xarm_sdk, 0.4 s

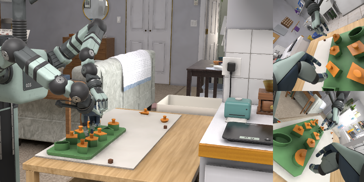R 556 -181 866, -1 3 -100, -10 99 3, 16, tips 13 20 105, 13 59 105, 5 36 62, -8 34 55. L 477 2 886, 2 -1 -100, -89 46 -3, 15, tips 13 -20 105, 13 -59 105, 5 -36 62, -9 -34 55. Base. Camera 1400 -1431 1305, -45 87 -18, 89 46 2
right.set_servo_cartesian([555.7, -181.3, 865.8, 178.3, -0.5, -174.2])
right.set_gripper_position(164)
right.move_thumb(12.7, 19.6, 104.5)
right.move_index(12.8, 59.2, 105.1)
right.move_middle(5.4, 36.2, 61.6)
right.move_ring(-8.1, 33.6, 55.2)
left.set_servo_cartesian([476.9, 2.2, 885.9, -178.5, -0.2, -117.4])
left.set_gripper_position(161)
left.move_thumb(12.9, -19.9, 104.6)
left.move_index(12.6, -59.2, 105.4)
left.move_middle(5.3, -36.3, 61.9)
left.move_ring(-8.6, -33.9, 55.0)
base.move(0.0, 0.0, 0.0)

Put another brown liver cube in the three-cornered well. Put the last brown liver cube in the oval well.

right.set_servo_cartesian([591.2, -187.2, 858.6, 178.7, -0.9, -204.5])
right.set_gripper_position(163)
right.move_thumb(12.6, 19.7, 104.5)
right.move_index(12.2, 59.8, 105.3)
right.move_middle(5.3, 36.9, 61.7)
right.move_ring(-8.1, 33.6, 54.9)
left.set_servo_cartesian([535.3, 117.6, 883.3, -179.0, -0.5, -105.0])
left.set_gripper_position(162)
left.move_index(12.5, -58.9, 105.3)
left.move_middle(5.1, -36.5, 62.5)
left.move_ring(-8.6, -33.8, 54.8)
base.move(-0.1, 0.2, 0.0)
